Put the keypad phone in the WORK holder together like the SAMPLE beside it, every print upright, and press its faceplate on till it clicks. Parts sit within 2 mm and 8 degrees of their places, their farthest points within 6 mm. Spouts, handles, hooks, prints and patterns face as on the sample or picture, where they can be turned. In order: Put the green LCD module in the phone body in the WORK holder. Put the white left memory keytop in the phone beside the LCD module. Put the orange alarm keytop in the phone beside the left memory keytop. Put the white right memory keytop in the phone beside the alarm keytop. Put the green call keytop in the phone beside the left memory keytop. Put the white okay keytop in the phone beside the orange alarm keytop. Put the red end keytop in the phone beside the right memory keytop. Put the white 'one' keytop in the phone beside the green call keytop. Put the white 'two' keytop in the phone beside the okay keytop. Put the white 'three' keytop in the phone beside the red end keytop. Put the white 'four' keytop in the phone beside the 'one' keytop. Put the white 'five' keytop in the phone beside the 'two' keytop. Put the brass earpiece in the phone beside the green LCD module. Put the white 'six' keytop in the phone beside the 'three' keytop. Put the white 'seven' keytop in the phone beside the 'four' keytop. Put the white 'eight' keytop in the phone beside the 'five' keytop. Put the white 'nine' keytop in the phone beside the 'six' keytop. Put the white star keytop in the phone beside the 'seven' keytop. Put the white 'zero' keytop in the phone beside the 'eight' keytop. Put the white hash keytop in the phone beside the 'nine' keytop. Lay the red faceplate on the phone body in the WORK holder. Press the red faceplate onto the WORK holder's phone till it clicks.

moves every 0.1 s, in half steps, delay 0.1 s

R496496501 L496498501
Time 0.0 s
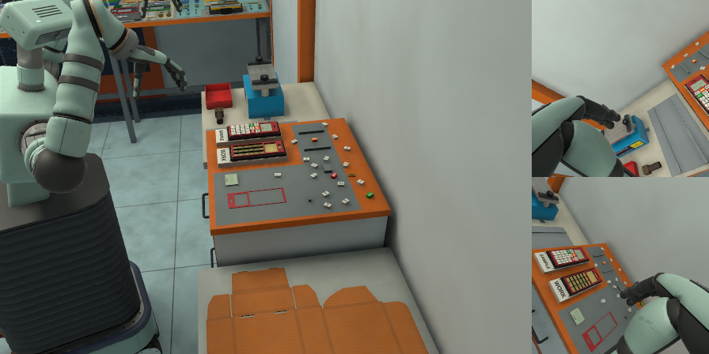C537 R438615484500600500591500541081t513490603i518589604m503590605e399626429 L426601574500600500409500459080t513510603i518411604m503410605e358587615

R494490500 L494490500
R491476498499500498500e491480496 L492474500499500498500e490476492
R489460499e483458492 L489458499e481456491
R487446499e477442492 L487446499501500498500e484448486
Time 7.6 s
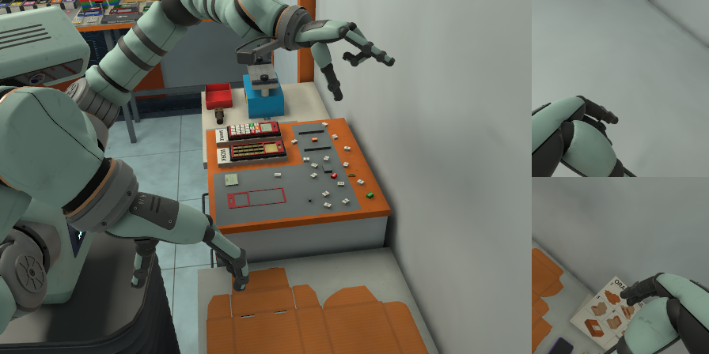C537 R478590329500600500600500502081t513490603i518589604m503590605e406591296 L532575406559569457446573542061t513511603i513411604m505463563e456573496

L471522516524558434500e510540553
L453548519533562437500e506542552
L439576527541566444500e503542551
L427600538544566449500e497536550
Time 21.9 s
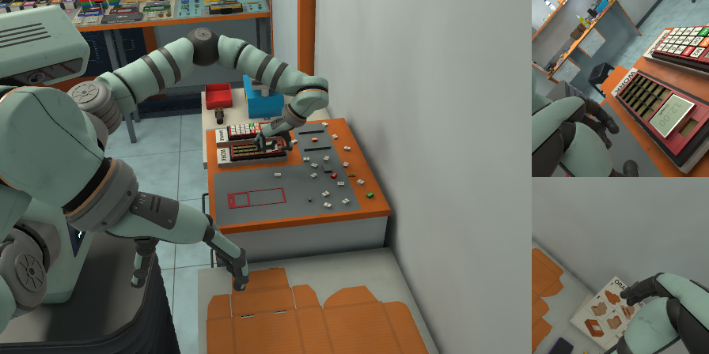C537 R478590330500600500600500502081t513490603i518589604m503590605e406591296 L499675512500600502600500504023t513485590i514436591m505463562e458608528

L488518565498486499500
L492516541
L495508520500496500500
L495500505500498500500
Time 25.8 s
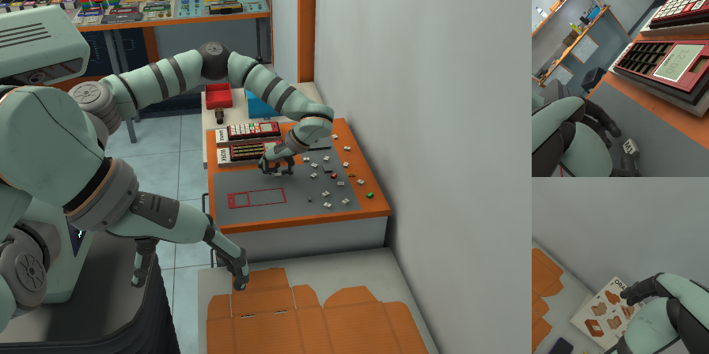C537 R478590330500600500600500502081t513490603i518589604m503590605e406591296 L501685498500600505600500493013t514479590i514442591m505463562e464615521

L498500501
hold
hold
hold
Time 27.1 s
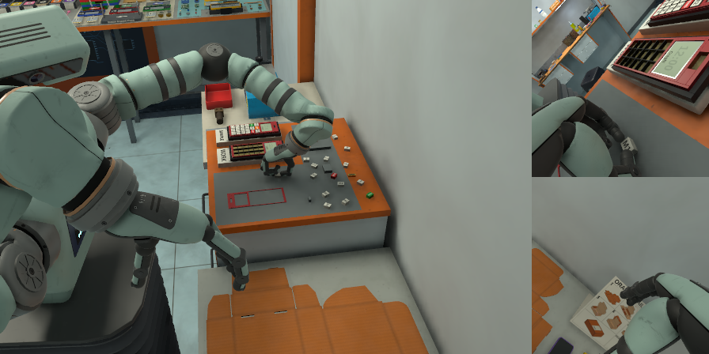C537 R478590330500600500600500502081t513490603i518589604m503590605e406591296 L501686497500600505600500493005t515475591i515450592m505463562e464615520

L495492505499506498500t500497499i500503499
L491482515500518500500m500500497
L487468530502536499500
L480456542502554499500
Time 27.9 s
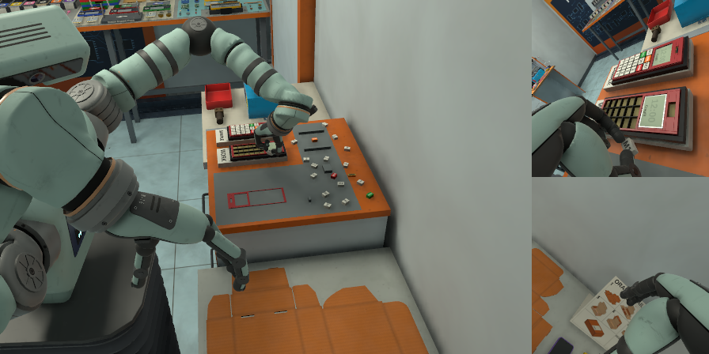C537 R478590329500600500600500502081t513490603i518589604m503590605e406591296 L495675511505600505577499436005t514475590i515451592m505463557e456601527

L475496562502578499500
L477506556502570499500
L479516547502560499500
L484518535501544498500
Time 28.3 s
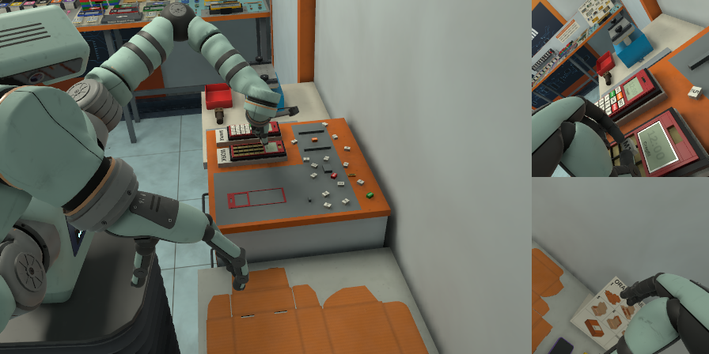C537 R478590330500600500600500502081t513490603i518589604m503590605e406591296 L491675524508600503531500405005t514475590i515451592m505463557e444596536

L491514519501524498500
L496506507500510500500
hold
L498498501
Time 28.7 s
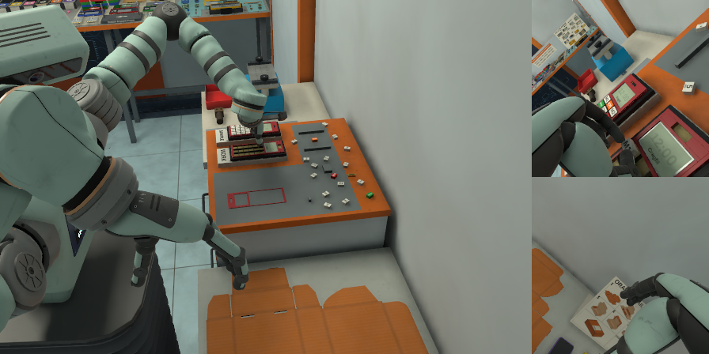C537 R478590330500600500600500502081t513490603i518589604m503590605e406591296 L489678528509600502514500401005t514475590i515451592m505463557e437597541

hold
hold
L496498501500494500500
L496500501500490500500
hold
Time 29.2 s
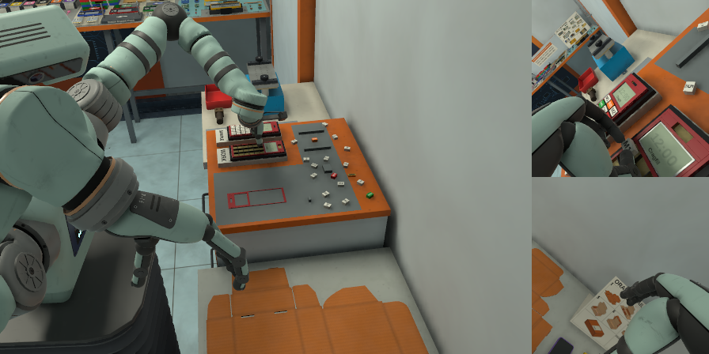C537 R478590330500600500600500502081t513490603i518589604m503590605e406591296 L489678528509600502516500401005t514475590i515451592m505463557e438597541

L498500501
L498502501
L498504501
L498504501
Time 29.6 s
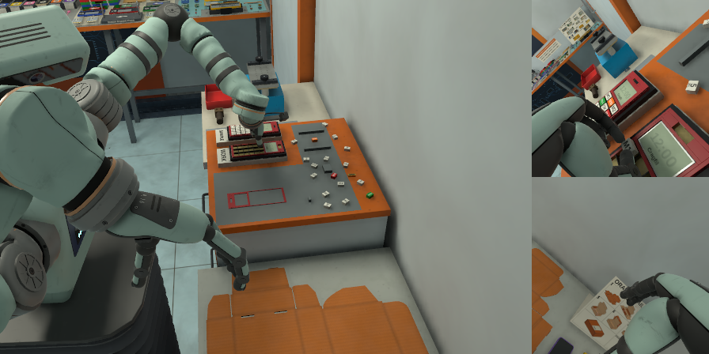C537 R478590330500600500600500502081t513490603i518589604m503590605e406591296 L489679528509600502518500402005t514475590i515451592m505463557e438597541

L498502501
L498500501
hold
hold
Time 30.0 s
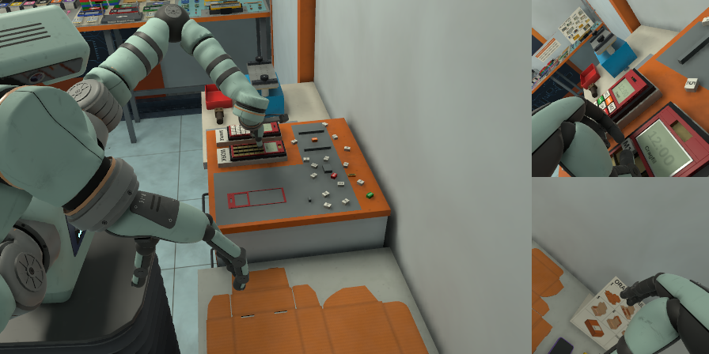C537 R478590330500600500600500502081t513490603i518589604m503590605e406591296 L489680528509600502518500402005t514475590i515451592m505463557e439598540

Lt500498500i500502499
L498496501t500499500i500501500
L498494501t500501500i500499500
L498494501t500502500i500498500
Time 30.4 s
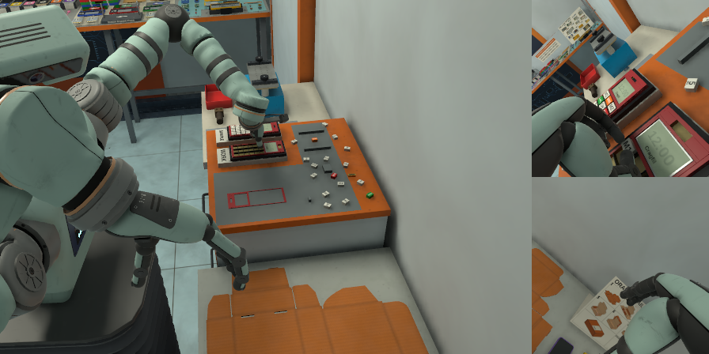C537 R478590330500600500600500502081t513490603i518589604m503590605e406591296 L489680528509600502518500402005t514475591i515451592m505463557e439598540

L502492501t500503500i500497500
L511486503500498500500t500503500i499494500m500500502
L530476511t500501500m500500503
L550470518500498500500m500500504
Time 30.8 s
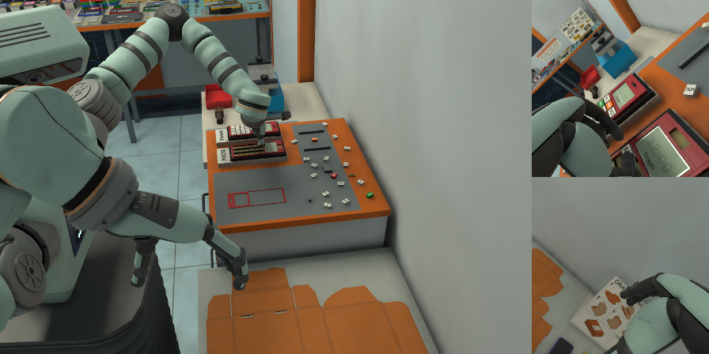C537 R478590330500600500600500502081t513490603i518589604m503590605e406591296 L491678528508600502519500402010t514478591i515446592m505463558e439597540

L576476523501496502500
L595488531499496502500m500500502
L602504533499496502500
L597518532501496502500
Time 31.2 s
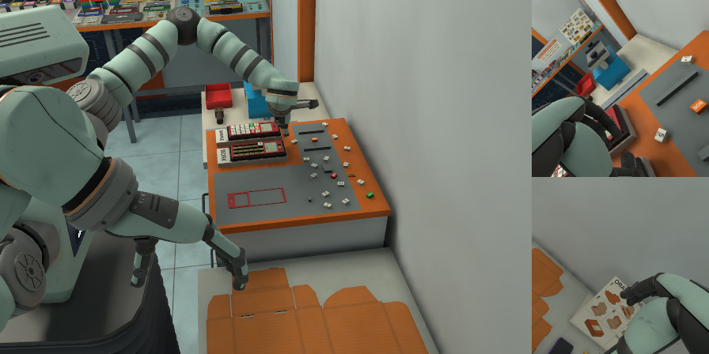C537 R478590330500600500600500502081t513490603i518589604m503590605e406591296 L509675534506600501522500403011t514477591i514444592m505464562e447598535

L582526528500496500500
L561524521
L537516513501498498500
L517508508
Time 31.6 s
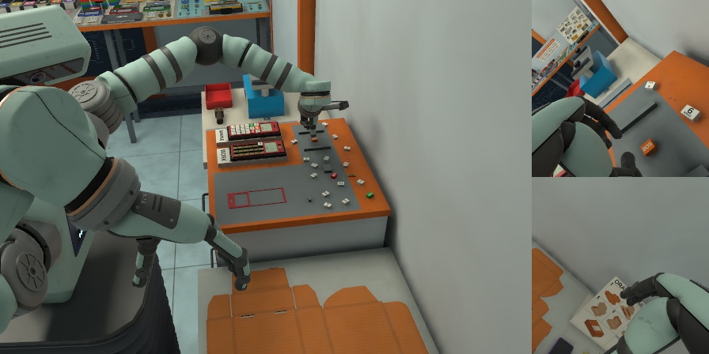C537 R478590330500600500600500502081t513490603i518589604m503590605e406591296 L526680540505600501525500403011t514477591i514444592m505464562e460607525

L503502503
L498500501
hold
hold
L500504500
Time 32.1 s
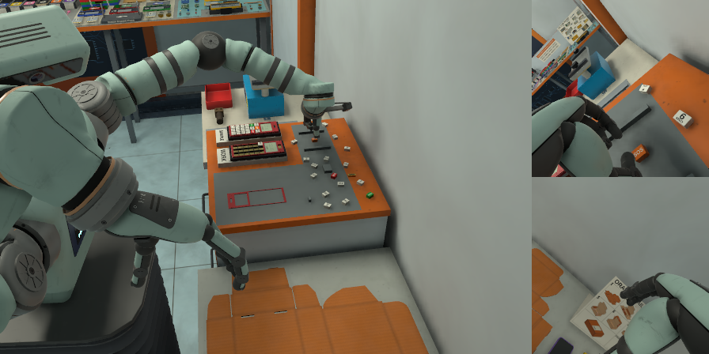C537 R478590330500600500600500502081t513490603i518589604m503590605e406591296 L527681540505600501525500403011t514477591i514444592m505464562e461609523

L499512498500502500500
L499514498
L500514500
L498512501
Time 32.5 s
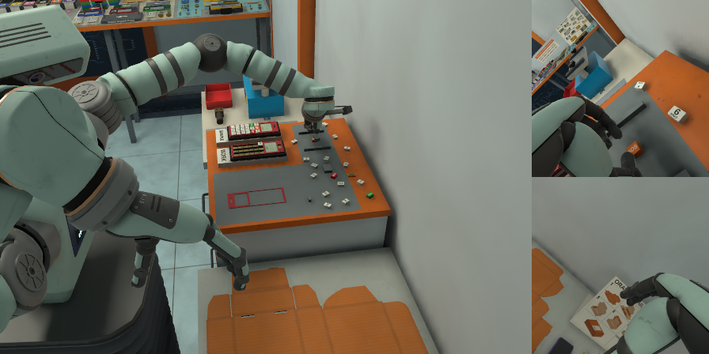C537 R478590330500600500600500502081t513490603i518589604m503590605e406591296 L528684540505600502524500403011t514477591i514444592m505464562e462611523

L496508501
L498502501
hold
L498498501
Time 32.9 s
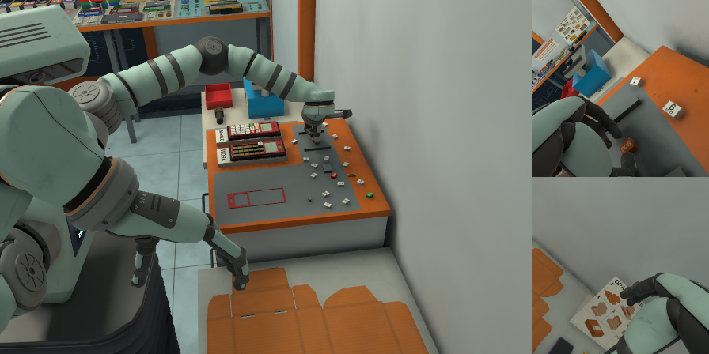C537 R478590330500600500600500502081t513490603i518589604m503590605e406591296 L528686540505600501525500403011t514477591i514444592m505464562e463612523

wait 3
Lt500495500i501506500
hold
Li501506500
Li500506500
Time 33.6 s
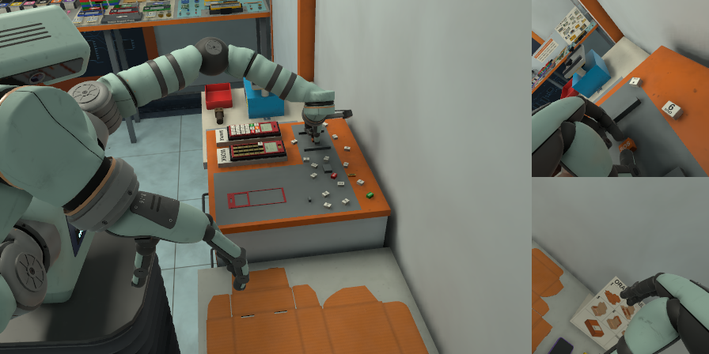C537 R478590330500600500600500502081t513490603i518589604m503590605e406591296 L528686540505600502525500403005t514473591i515449592m505464562e463613522

Lt500499500i500506500
Lt500499500i501506500
Lt500501499i500502498
Lt501500498m500500498
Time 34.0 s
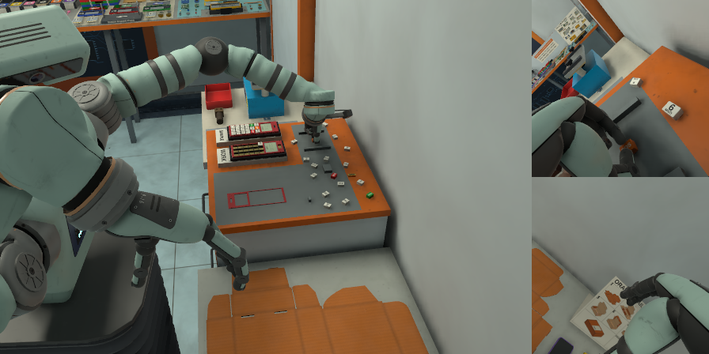C537 R478590330500600500600500502081t513490603i518589604m503590605e406591296 L528686540505600502525500403002t514473591i515453593m505464562e463612522

L496496501500502500500i500501498m500500497
L493492498500506500500t501496499i501503499
L484482494500518500500m500500498
L468466490500536500500m500500498
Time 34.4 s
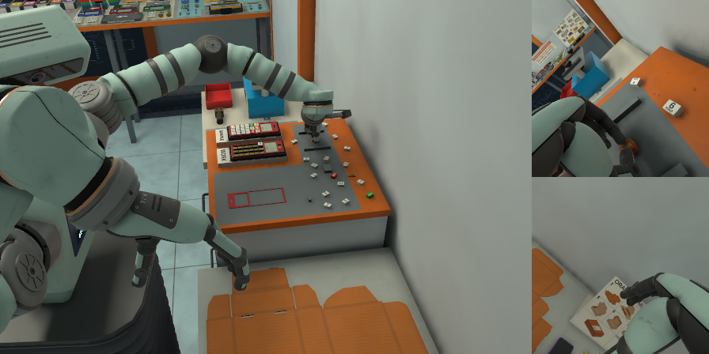C537 R478590330500600500600500502081t513490603i518589604m503590605e406591296 L527685539505600501521500402003t515474590i516453592m506463559e462612523

L454456483499554498500t500497499
L444452477499566498500
L438458475499574498500
L438472475498576501500
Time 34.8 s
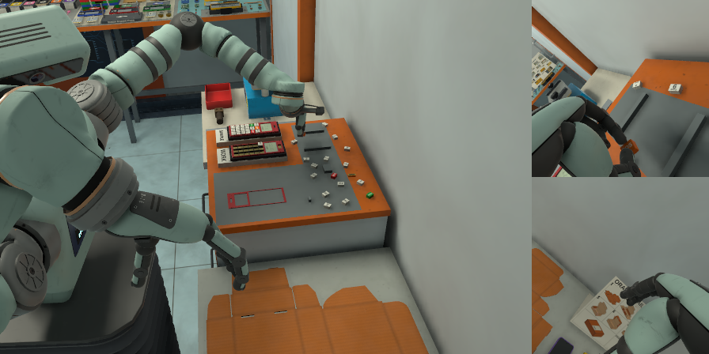C537 R478590330500600500600500502081t513490603i518589604m503590605e406591296 L517676535507600499477501403002t515473591i516453592m506463558e448601535

L440484475498578501500
L440492475498578499500
L438498475498578499500
L438502475498578501500
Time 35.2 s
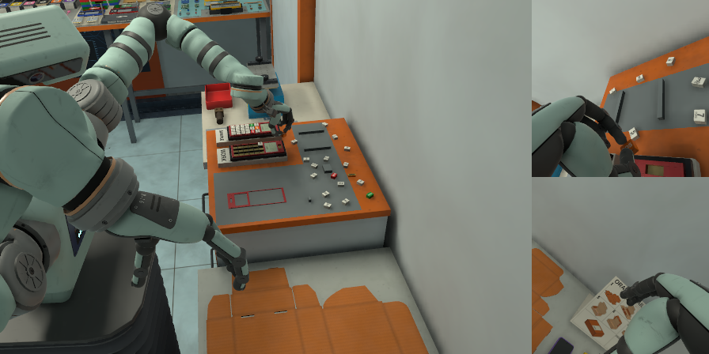C537 R478590330500600500600500502081t513490603i518589604m503590605e406591296 L504674529506600495427501432002t515473591i516454592m506463558e427599547

L442506478498570501500
L451514480496560501500
L467518486496544501500
L481514492498526501500
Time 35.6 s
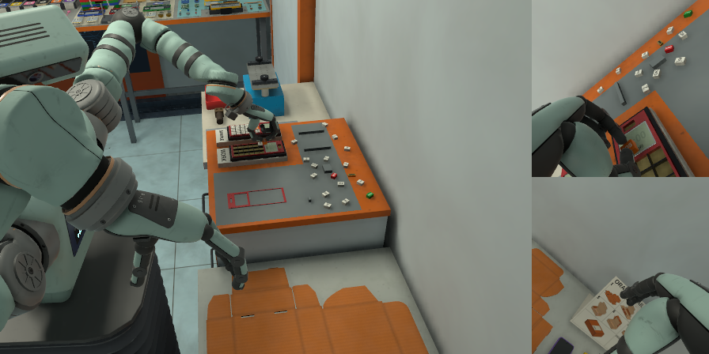C537 R478590330500600500600500502081t513490603i518589604m503590605e406591296 L493676524503600491403500475002t515473591i516454592m506463558e409602552

L491506498500512500500
hold
hold
hold
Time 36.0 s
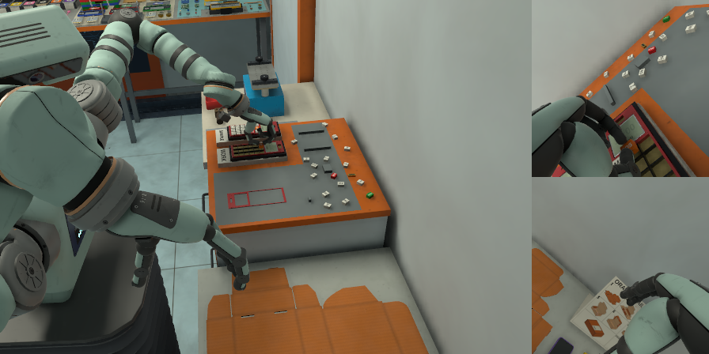C537 R478590330500600500600500502081t513490603i518589604m503590605e406591296 L491678523502600491401500483002t515473591i516454592m506463558e406603553

L497498503500498500500
L497500503500496500500
L497502503
L498504501
L498504501
